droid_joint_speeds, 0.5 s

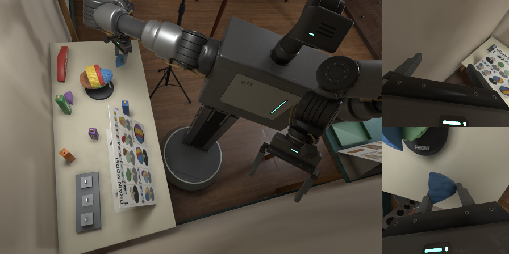R joints -43 75 -105 83 68 -11 -65, -166 -627 910, 17 -7 -98, -51 -86 -2, 54. L joints 156 5 -99 135 -70 10 14, 413 59 1430, 71 0 -71, -31 -90 -32, 110. Torso joints 919. Base. Camera 588 -237 1955, -43 8 -90, -27 94 21

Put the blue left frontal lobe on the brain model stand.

[-0.04, 0.10, 0.08, 0.18, 0.01, -0.07, 0.61, 0.53, 0.00, 0.00, 0.00, 0.00, 0.00, 0.00, 0.00, 0.00, 0.000, 0.000, 0.000, 0.000]
